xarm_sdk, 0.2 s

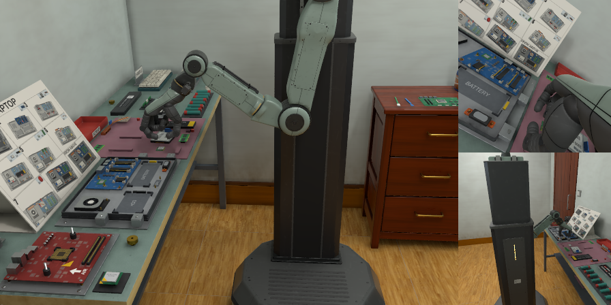R 138 -475 63, 8 4 -100, -4 -100 -4, 12, tips 22 34 129, 24 78 131, 8 53 88, -13 49 78. Base. Camera 1442 -106 618, -90 -11 -41, -11 99 -4
arm.set_servo_cartesian([137.7, -474.9, 62.5, -177.5, -4.6, -2.6])
arm.set_gripper_position(87)
arm.move_thumb(22.3, 34.5, 128.9)
arm.move_index(23.8, 78.3, 131.1)
arm.move_middle(8.4, 52.6, 88.0)
arm.move_ring(-13.4, 49.0, 78.2)
base.move(0.0, 0.0, 0.0)

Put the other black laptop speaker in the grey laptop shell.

arm.set_servo_cartesian([79.6, -491.5, 66.4, -177.7, -3.6, -3.1])
arm.set_gripper_position(86)
arm.move_thumb(22.2, 34.6, 128.8)
arm.move_index(23.7, 78.3, 131.0)
arm.move_middle(8.4, 52.0, 89.2)
arm.move_ring(-13.9, 48.0, 79.8)
base.move(-0.2, 0.0, 0.0)
